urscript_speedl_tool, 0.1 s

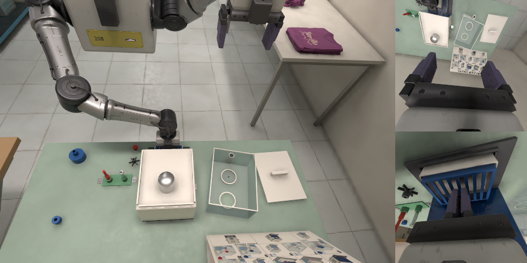R -64 807 466, 1 98 -20, 100 0 6, 5. L 122 240 425, 0 100 0, 100 0 6, 94. Base. Camera 877, 7 81 58, 100 -8 0

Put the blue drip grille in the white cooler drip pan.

speedl(in_tool([0.005, 0.003, 0.021, 0.00, 0.00, 0.00]), a=5) # right
rq_move(254) # right
speedl(in_tool([0.000, 0.000, 0.000, 0.00, 0.00, 0.00]), a=5) # left
rq_move(0) # left
set_base([0.000, 0.000, 0.00])
